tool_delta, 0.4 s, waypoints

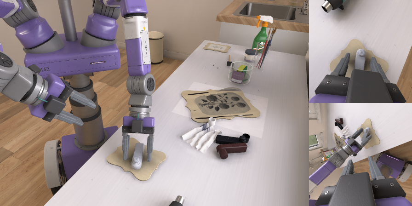R -184 366 495, 59 71 38, -60 70 -39, 47. L -51 546 510, -5 82 -57, -100 0 8, 63. Camera 1332, 0 56 83, 100 0 0

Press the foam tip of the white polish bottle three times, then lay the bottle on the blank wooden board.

R500500500499500500500 L511500468500500500500
